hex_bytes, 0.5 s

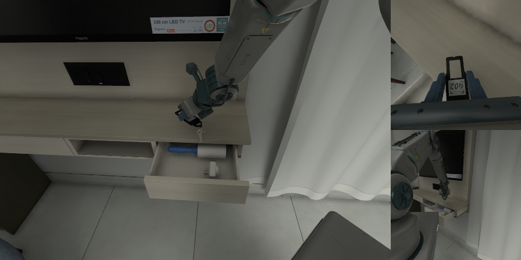R -41 402 535, -42 77 48, 75 -1 66, 39. Camera 1229, -2 66 75, 100 4 0

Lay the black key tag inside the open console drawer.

8764D88A1AEB807483BD3
